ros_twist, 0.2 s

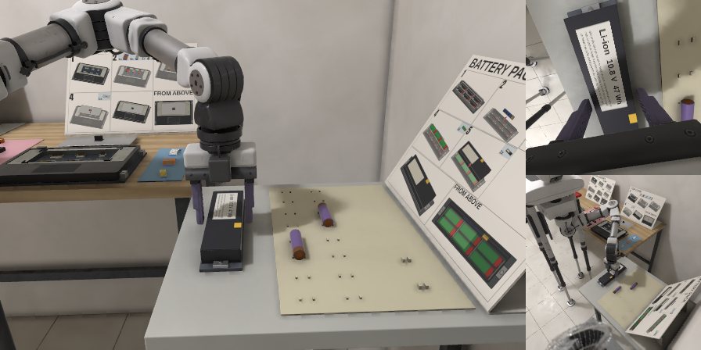R 642 80 30, 0 1 -100, 100 7 0, 70. Camera 739 -548 340, -5 93 -35, 100 4 -2

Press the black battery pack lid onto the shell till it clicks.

twist: {linear: {x: 0.000, y: 0.000, z: 0.000}, angular: {x: 0.00, y: 0.00, z: 0.00}}
gripper: {position: 0.070}
